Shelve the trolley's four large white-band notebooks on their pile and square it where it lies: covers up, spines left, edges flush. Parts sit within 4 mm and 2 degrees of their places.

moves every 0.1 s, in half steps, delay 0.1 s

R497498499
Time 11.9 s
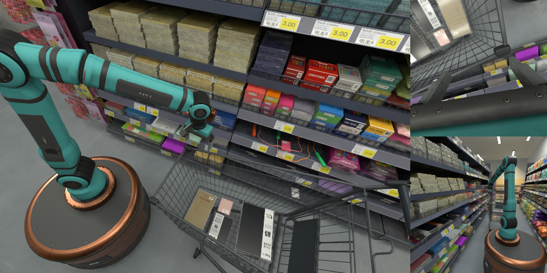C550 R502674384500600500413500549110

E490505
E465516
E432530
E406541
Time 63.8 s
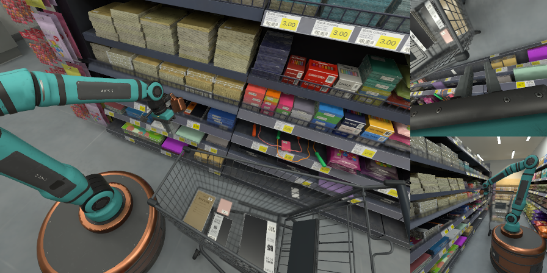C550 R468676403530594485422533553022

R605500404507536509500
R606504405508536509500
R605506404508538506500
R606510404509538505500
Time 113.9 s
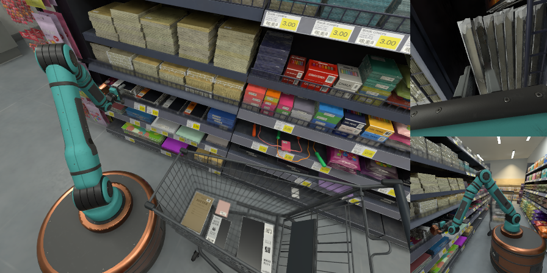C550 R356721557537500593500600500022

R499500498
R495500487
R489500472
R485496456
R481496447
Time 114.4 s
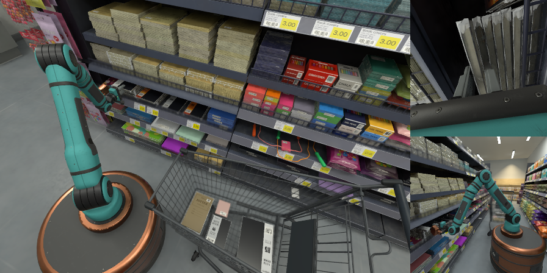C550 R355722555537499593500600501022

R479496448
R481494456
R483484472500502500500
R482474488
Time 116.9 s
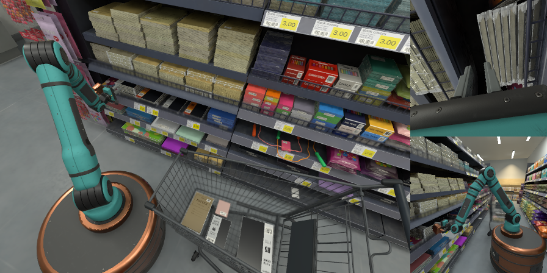C550 R350715546539502592499600499022

R540462379482530518500
R558458388479534522500
R565460394477538524500
R568460396475538524500
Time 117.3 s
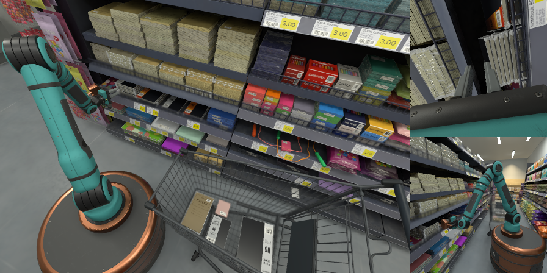C550 R355710526551513585489599491022

R569460397476538524500
R570458394477538525500
R571458394476540526500
R575458393478540525500
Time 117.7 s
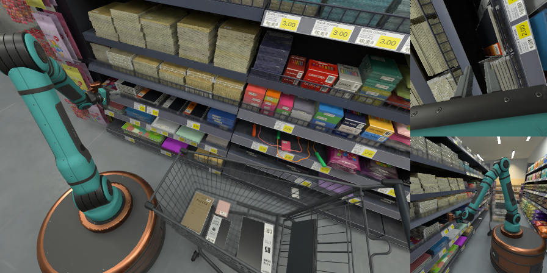C550 R366703509565532570473595482022

R578460391479540527500
R583460389481538526500
R587458387484540527500
R589460388485540528500
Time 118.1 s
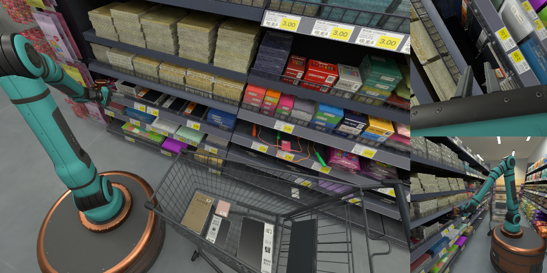C550 R379697491572549549455587479022

R592462388486540528500
R595462390489538526500
R597462391491538525500
R597464394492538525500
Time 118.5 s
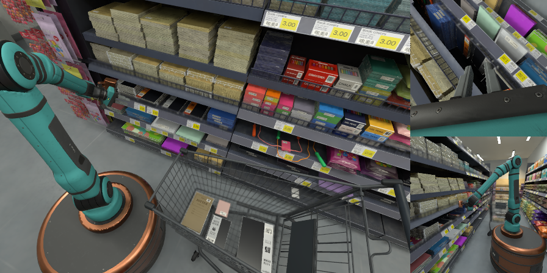C550 R394691473572563529438577484022

R599466395495536526500
R600468398496536524500
R602468398499536522500
R604470400500536522500
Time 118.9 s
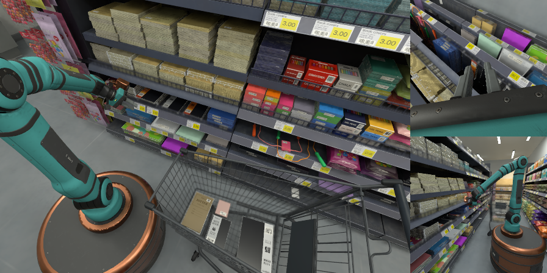C550 R410686456566574513426567496022

R603470401501534522500
R603470402500534522500
R603470402501534520500
R604472403502534520500
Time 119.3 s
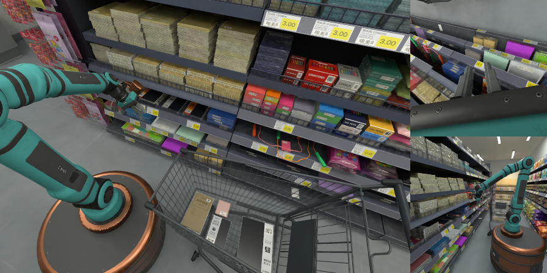C550 R425682442558581502419558509022

R603474403502534520500
R604478403503536518500
R603480402504536518500
R604482402504536516500
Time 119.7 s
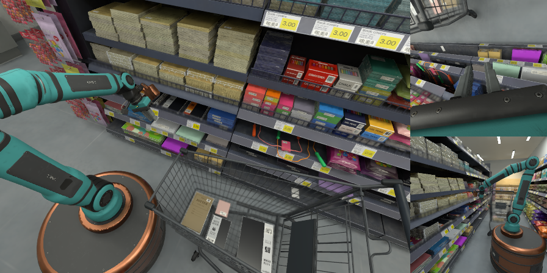C550 R444678424545589492416546528022

R604484402504536516500
R604488401506536513500
R603492401507536512500
R606494401507536512500
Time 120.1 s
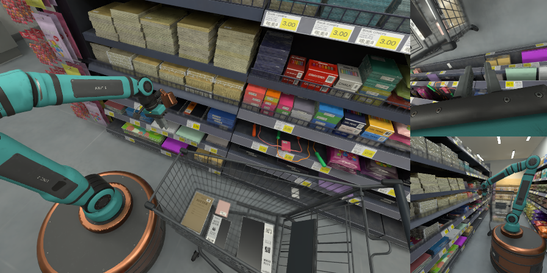C550 R461676408533593486419536547022

R605496402508536512500
R607500402507536510500
R604504400508536509500
R604506401510538507500
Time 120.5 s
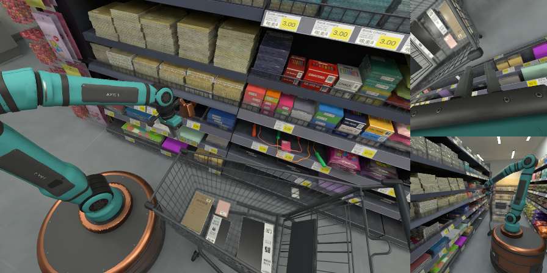C550 R479676392523596485428527564022

R605510401510538507500
R605512401509538505500
R605514401509538505500
R605514402508538506500
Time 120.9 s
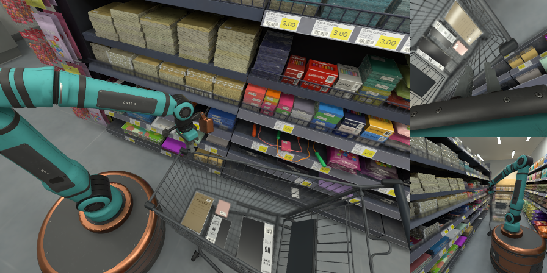C550 R496677376515598487443519580022

R605514402510538506500
R605516402509536505500
R606522404509536504500
R607530410509536504500
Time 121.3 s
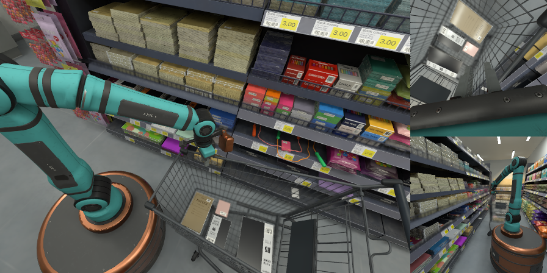C550 R513680361508599491460512591022

R610536414509536505500
R610546420507536504500
R609554426507534504500
R609562434506532501500
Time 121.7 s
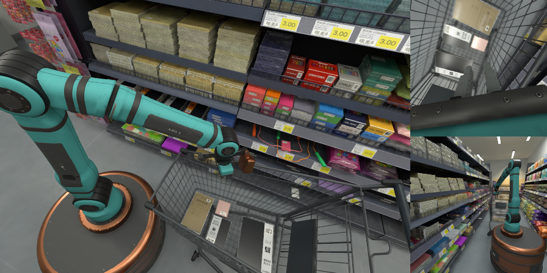C550 R531686347503600495480505598022

R608570441506530501500
R608578451504530500500
R605586458504528502500
R603594466502524502500
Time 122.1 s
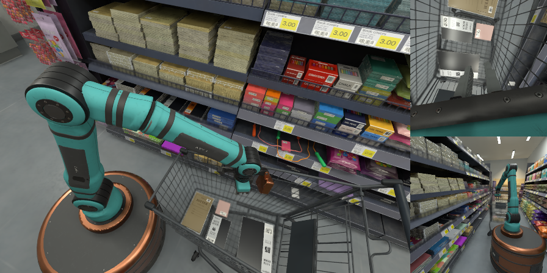C550 R549698337501600499498501600022

R597598472502522500500
R595604481502520498500
R591606487500520498500
R590610492500518498500
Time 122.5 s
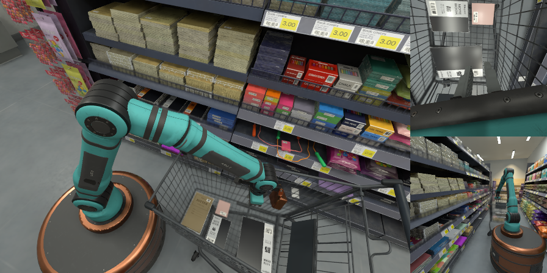C550 R564712333499600500510500600022

R586608494500518498500
R578602495500516498500
R571590497500514498500
R557572498500510498500
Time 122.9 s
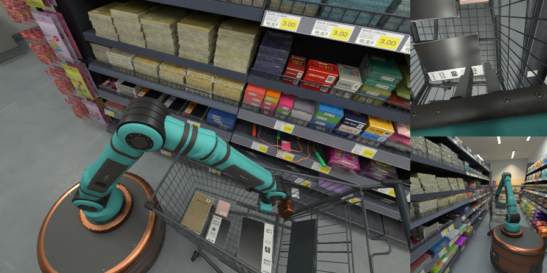C550 R579730331500600500521500598022

R543554498500508498500
R524532498
R512514499
hold
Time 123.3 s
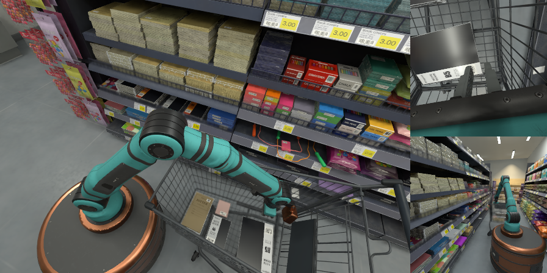C550 R588743331500600500527500596022

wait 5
R498498501
hold
hold
R499514502502500499500
R498534507
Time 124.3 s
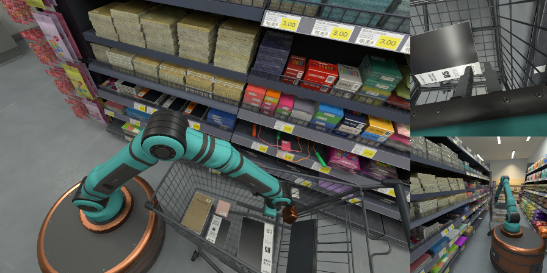C550 R589744331500600500527500596022

R499562513504500499500
R499582517506500498500
R500600521508500498500
R500606521508502498500
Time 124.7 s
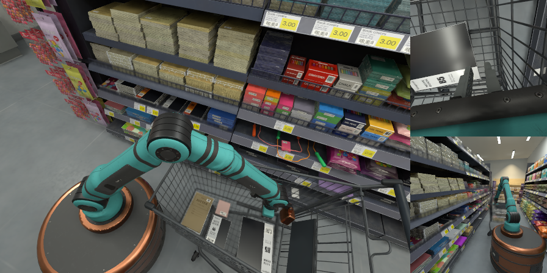C550 R589753333500600502527498596022

R500600515
R498584507
R498562499499500498500
R496542495496500501500
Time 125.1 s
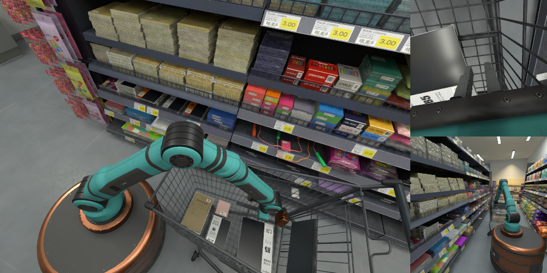C550 R589770335501600505528495596022

R497522488494500500500
R494510487492500502500
R495502489
R496498493496500501500
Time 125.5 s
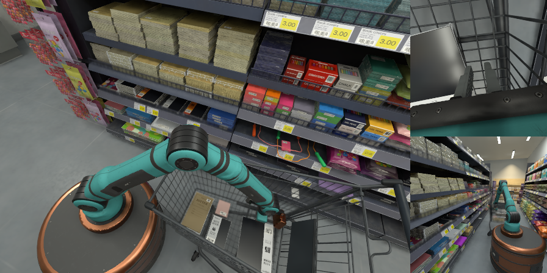C550 R589776334501600502528498596021

R496490495
R496478495498500501500
R496464493
R495452491
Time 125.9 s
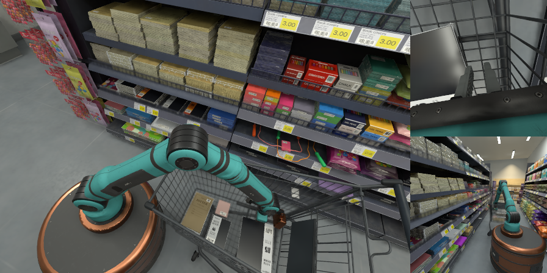C550 R589776334500600501528499596021

R495444489
R494438487
R494430485
R492422479
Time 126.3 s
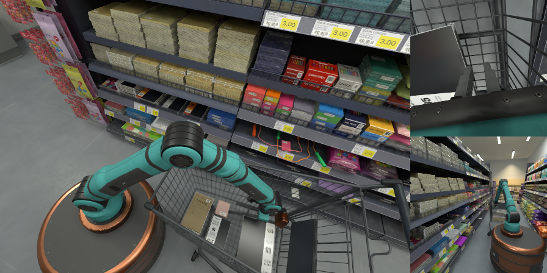C550 R589767333501600501527499596021

R490412472494500502500
R486406466490500503500
R483404457487500504500
R482406451485500504500
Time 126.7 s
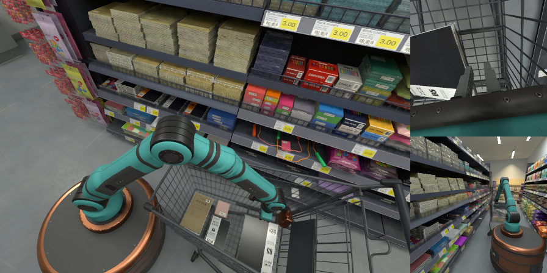C550 R588754329500600499527501596021

R482408443483500507500
R480414439481500507500
R480426437477500507500
R481440441473500508500
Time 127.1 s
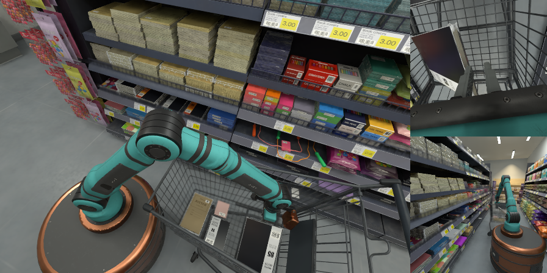C550 R585739321497600490527510596021

R482452445467500509500
R483462447465502510500
R483466447465502510500
R483470447465500510500
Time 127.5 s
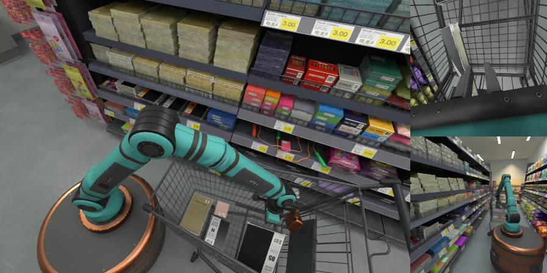C550 R583731312493596474526527593022

R482472445465500510500
R482474445465500510500
R481476443465500510500
R482478445465500510500
